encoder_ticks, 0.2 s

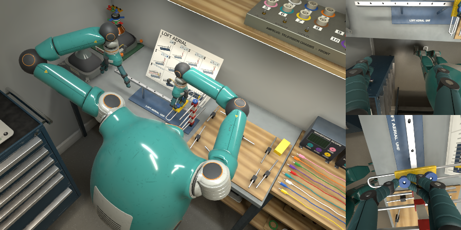R joints 104 12 -72 78 90 -90 92, 394 147 151, -1 1 -100, 100 -7 -1, 15, tips 0 -16 145, 12 15 145, -12 16 146. L joints 93 130 -51 135 -50 99 -55, 215 378 333, 0 0 -100, 0 -100 0, 126, tips 0 75 145, 12 -74 147, -12 -74 147. Torso joints 466. Base. Camera -361 -315 1186, 52 34 -78, 60 -80 6
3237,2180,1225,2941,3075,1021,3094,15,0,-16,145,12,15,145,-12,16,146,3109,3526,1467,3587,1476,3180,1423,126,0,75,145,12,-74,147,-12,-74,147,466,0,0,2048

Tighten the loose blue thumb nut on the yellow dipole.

3243,2186,1216,2948,3081,1032,3409,0,0,7,134,12,-1,138,-12,-4,137,3110,3526,1469,3587,1478,3181,1425,126,0,75,145,12,-74,147,-12,-74,147,466,0,0,2048
